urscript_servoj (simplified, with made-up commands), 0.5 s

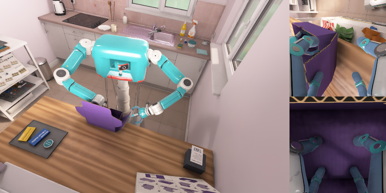R joints 73 29 -88 90 76 -71 44, 422 -81 875, 1 0 -100, 83 56 0, 73, tips 0 -43 123, 43 0 123, 0 43 123, -44 0 123. L joints 45 62 -60 102 114 -53 -23, 402 176 953, -9 -72 -69, -64 57 -51, 87, tips 0 50 123, 50 0 123, 0 -50 124, -49 0 123. Torso joints 533. Base. Camera 1042 236 1840, -69 0 -72, -10 99 10
right: servoj([1.2738, 0.5086, -1.5443, 1.5783, 1.3322, -1.2418, 0.7727])
right: rq_move(107)
right: set_thumb([0.000, -0.043, 0.123])
right: set_index([0.043, 0.000, 0.123])
right: set_middle([0.000, 0.043, 0.123])
right: set_ring([-0.044, 0.000, 0.123])
left: servoj([0.7825, 1.0780, -1.0401, 1.7882, 1.9912, -0.9332, -0.3985])
left: rq_move(80)
left: set_thumb([0.000, 0.050, 0.123])
left: set_index([0.050, 0.000, 0.123])
left: set_middle([0.000, -0.050, 0.124])
left: set_ring([-0.049, 0.000, 0.123])
set_torso([0.533])
set_base([0.000, 0.000, 0.0000])

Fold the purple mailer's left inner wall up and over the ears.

right: servoj([1.2613, 0.4865, -1.5596, 1.5435, 1.3270, -1.2380, 0.7634])
right: rq_move(97)
right: set_index([0.049, 0.000, 0.125])
right: set_middle([0.000, 0.048, 0.124])
right: set_ring([-0.043, 0.000, 0.124])
left: servoj([0.9514, 0.8975, -1.0758, 1.5763, 2.0104, -1.0886, -0.4477])
left: rq_move(76)
left: set_thumb([0.000, 0.050, 0.124])
left: set_index([0.049, 0.000, 0.123])
left: set_middle([0.000, -0.052, 0.123])
set_torso([0.532])
set_base([0.000, 0.000, -0.0002])
